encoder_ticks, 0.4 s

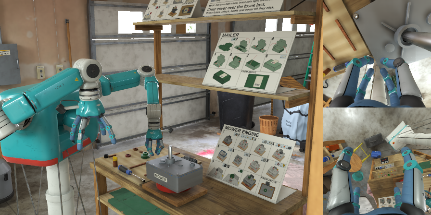R joints 73 75 -39 111 107 -113 -33, 388 -325 444, 0 1 -100, 0 100 1, 126, tips 0 -73 123, 72 0 123, 0 72 123, -72 0 123. L joints 85 70 -103 122 85 -61 -121, 369 285 184, 0 0 -100, 99 -17 0, 24, tips 0 18 123, 18 0 123, 0 -19 123, -19 0 123. Torso joints 639. Base. Camera 906 -1187 751, -31 93 -21, 95 32 -2
2879,2901,1605,3313,3261,764,1672,126,0,-73,123,72,0,123,0,72,123,-72,0,123,3018,2848,871,3436,3015,1355,666,24,0,18,123,18,0,123,0,-19,123,-19,0,123,639,0,0,2048

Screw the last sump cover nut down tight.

2881,2901,1606,3311,3261,762,1671,126,0,-73,123,72,0,123,0,72,123,-72,0,123,3005,2882,873,3374,3049,1360,1140,24,0,18,123,19,0,123,0,-18,123,-18,0,123,638,0,0,2048
